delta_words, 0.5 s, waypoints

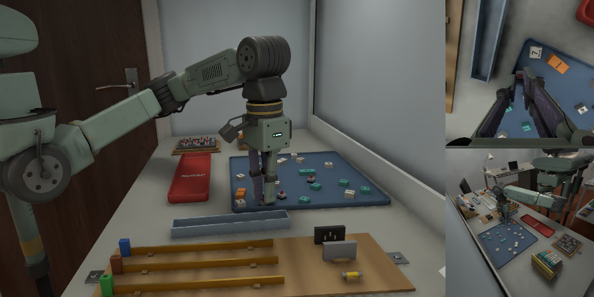R 68 254 545, 0 100 0, -38 0 93, 11. Base. Camera 288, -2 29 96, 100 6 0

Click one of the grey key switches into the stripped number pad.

R away 1 tipaway 0 close 11 B500500500
